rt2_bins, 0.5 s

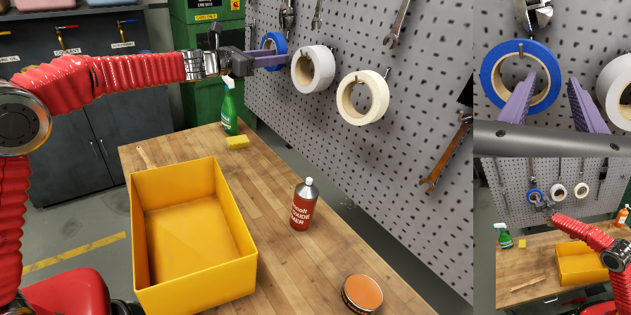R 818 273 437, 100 0 -5, 0 -100 1, 48. Camera 353 -388 687, 35 71 -62, 90 -44 0

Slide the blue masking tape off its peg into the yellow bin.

0 131 128 128 128 128 126 239
